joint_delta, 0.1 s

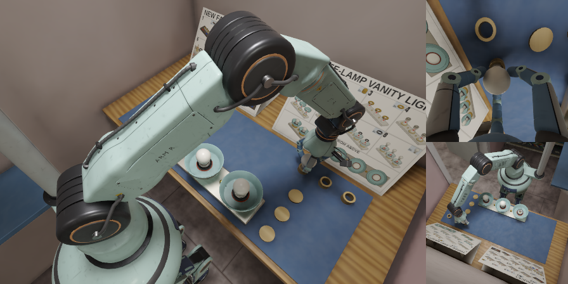R joints 24 44 84 4 46 -161, 513 -234 77, -1 1 -100, -71 71 1, 42, tips 0 -30 146, 25 14 146, -25 15 146. Torso joints 291. Base. Camera 41 -279 743, 39 42 -82, 69 -72 -4

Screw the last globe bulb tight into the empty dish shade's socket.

R495459525498515488485t500511496i486492495m514492495 B500500500
